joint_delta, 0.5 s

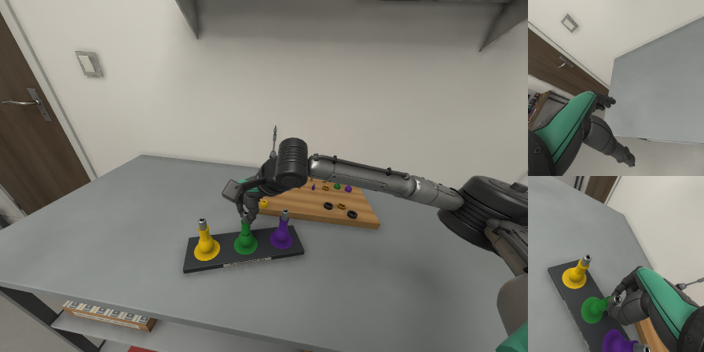R joints 89 59 -74 128 62 -73 50, 472 -119 121, 3 1 -100, 94 33 3, 5, tips 15 32 124, 16 59 125, 6 45 63, -10 43 56, -22 42 51. L joints 86 66 -39 106 74 -98 30, 507 329 287, 0 0 -100, -100 0 0, 96, tips 15 12 123, 21 -106 124, 4 -106 125, -13 -107 122, -28 -104 102. Torso joints 226. Base. Head -20 23. Camera 153 -32 437, 80 -32 -51, -35 -94 5

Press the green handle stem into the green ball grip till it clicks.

R495501497502493503503495t503519494i503482493m500500501r500500501l500500501 B500500500
